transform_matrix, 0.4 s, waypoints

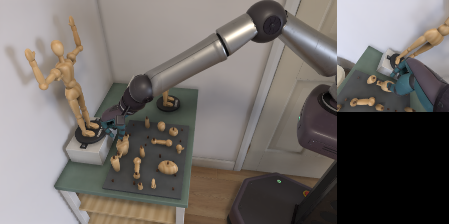R 662 424 164, -1 2 -100, 96 27 -1, 8, tips 15 31 124, 16 63 125, 6 43 74, -10 40 66, -21 39 60. Camera 218 763 745, 41 -62 -67, -84 -55 -1
matrix: -0.267 0.964 -0.011 0.662 0.963 0.267 0.017 0.424 0.019 -0.006 -1.000 0.164; gripper: 0.008; thumb: 0.015 0.031 0.124; index: 0.016 0.063 0.125; middle: 0.006 0.043 0.074; ring: -0.010 0.040 0.066; little: -0.021 0.039 0.060

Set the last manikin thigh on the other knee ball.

matrix: -0.412 0.911 -0.005 0.657 0.911 0.412 0.000 0.462 0.002 -0.004 -1.000 0.125; gripper: 0.007; index: 0.015 0.064 0.125; little: -0.021 0.039 0.059
